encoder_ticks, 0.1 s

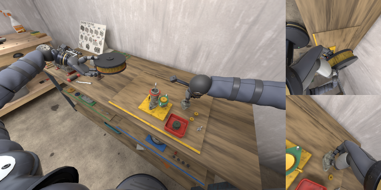R joints 99 34 -106 109 55 -80 98, 560 -127 100, 0 0 -100, 96 -29 0, 1, tips 15 35 123, 16 57 124, 7 45 63, -10 43 56, -22 41 51. L joints 61 73 -51 77 139 -77 107, 565 366 256, 33 -93 17, -6 16 99, 42, tips 15 -19 124, 21 -76 126, 4 -76 125, -13 -75 122, -28 -72 109. Torso joints 647. Base. Camera 129 20 539, 67 17 -72, 24 -97 0
3171,2439,839,3292,2679,1137,3168,1,15,35,123,16,57,124,7,45,63,-10,43,56,-22,41,51,2744,2882,1463,2920,3628,1174,3263,42,15,-19,124,21,-76,126,4,-76,125,-13,-75,122,-28,-72,109,647,0,0,2048

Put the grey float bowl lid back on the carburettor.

3224,2422,875,3308,2747,1086,3161,0,16,49,119,18,44,119,7,45,63,-10,43,56,-21,41,51,2741,2884,1464,2920,3634,1176,3259,27,13,-40,119,21,-64,124,5,-67,122,-12,-72,121,-27,-71,109,647,0,0,2048
